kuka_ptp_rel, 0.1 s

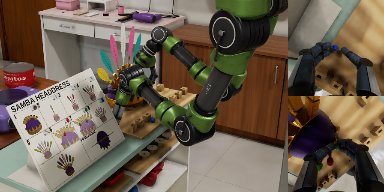R joints 14 16 107 23 -90 131, 590 -319 107, 9 -17 -98, -78 -62 3, 6, tips 0 -10 144, 12 11 145, -12 15 146. L joints -29 18 90 12 -66 134, 604 -50 41, 31 14 -94, 39 -92 -1, 24, tips 0 21 145, 12 -20 147, -12 -20 146. Torso joints 544. Base. Camera -159 1366 816, 38 -84 -39, -91 -41 0

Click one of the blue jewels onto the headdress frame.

R: GRIP(0.0)
L: PTP_REL {A1 0.05, A2 0.02, A3 -0.19, A4 0.05, A5 0.16, A6 -0.09}
L: GRIP(24.6)
